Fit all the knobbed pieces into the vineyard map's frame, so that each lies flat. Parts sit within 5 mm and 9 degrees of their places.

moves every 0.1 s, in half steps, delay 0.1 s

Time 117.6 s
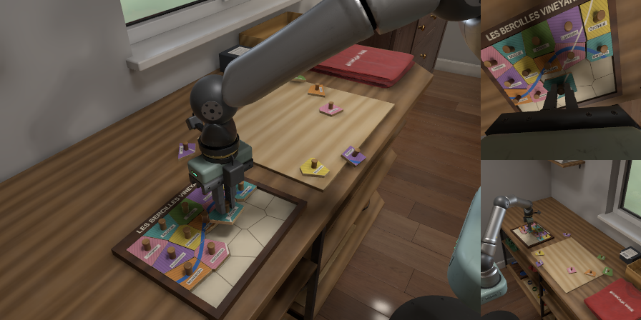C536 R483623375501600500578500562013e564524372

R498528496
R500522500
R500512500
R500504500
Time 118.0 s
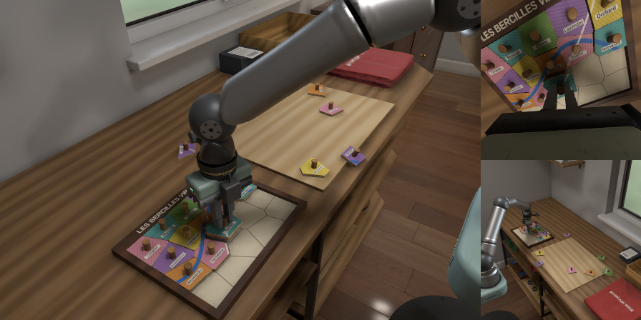C536 R483629373500600500581500558013e562526370

hold
hold
hold
R500502500500502500500
R501504502501502502500
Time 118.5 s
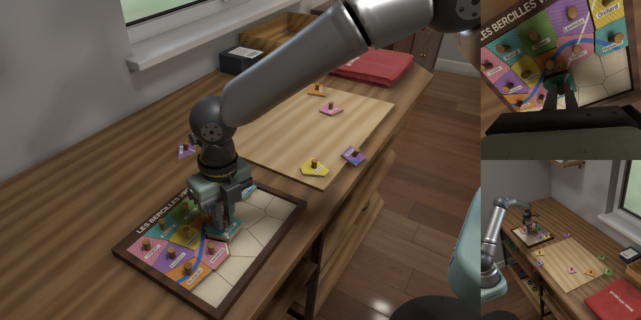C536 R483629373500600500581500558013e562527370

R501508502
R498510501
R496512500
R494510501
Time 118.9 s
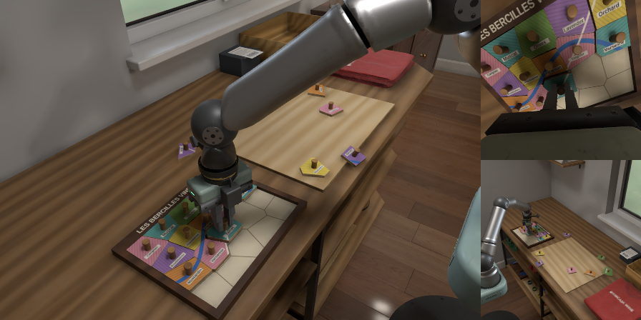C536 R482631373499600500582500557013e561527370

R496508500
R497506499
hold
hold
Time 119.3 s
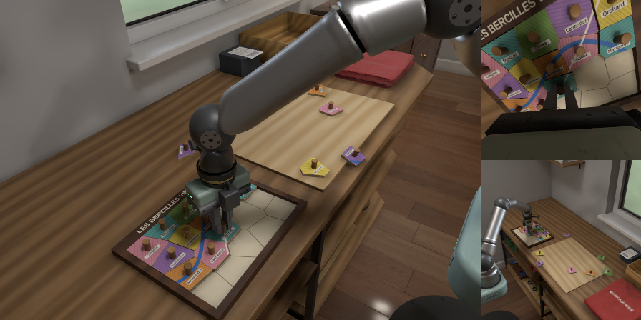C536 R482633373499600500582501557013e560528370

hold
R500500500500500500515
hold
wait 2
R500492500
